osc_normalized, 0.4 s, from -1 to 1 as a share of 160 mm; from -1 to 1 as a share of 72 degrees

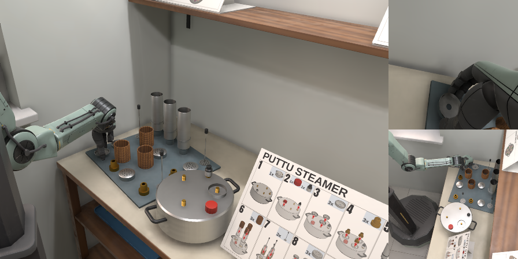R 504 -322 28, 0 0 -100, 99 -12 0, 52, tips 20 20 149, 31 91 150, 8 92 149, -13 49 76. Base. Camera -640 -213 752, 80 -35 -49, -38 -92 3

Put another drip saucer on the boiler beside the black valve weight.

[-0.002, 0.000, 0.261, 0.000, 0.001, -0.007, 0.37, -0.005, 0.009, -0.001, 0.001, -0.019, -0.006, 0.000, -0.014, 0.003, 0.000, 0.007, -0.026, 0.000, 0.000, 0.000]
